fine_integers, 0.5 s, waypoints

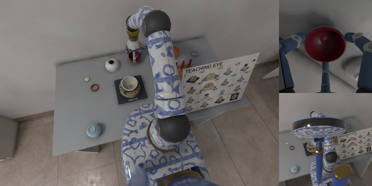R 637 1 51, 0 0 -100, -29 96 0, 89, tips 0 -53 147, 45 26 147, -45 26 147. Base. Head -15 64. Camera 0 135 762, 42 -11 -90, -26 -97 0
63712,149,5054,4541,-31082,76,8926,0,-5350,14669,4497,2649,14688,-4504,2639,14688,0,0,0,-2617,11161

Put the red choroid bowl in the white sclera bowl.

63718,150,5188,4542,-31081,76,6927,0,-3446,14465,2088,1170,14181,-2110,1215,14183,1,2,0,-2609,11148
